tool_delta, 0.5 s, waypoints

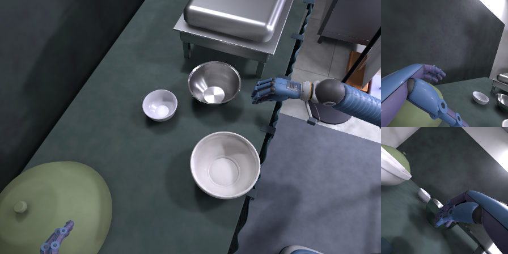R 191 822 533, -66 73 15, -71 -68 16, 0, tips 15 35 144, 23 46 142, 6 46 142, -10 47 138. L -231 594 40, 27 50 82, 83 31 -46, 116, tips 15 27 139, 23 -111 142, 6 -111 142, -11 -111 137. Camera 1702, -5 88 47, 100 6 0

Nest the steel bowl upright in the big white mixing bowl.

R454575483496500500542t500478500i500524500m500524500r500523500 L500500500500500500500
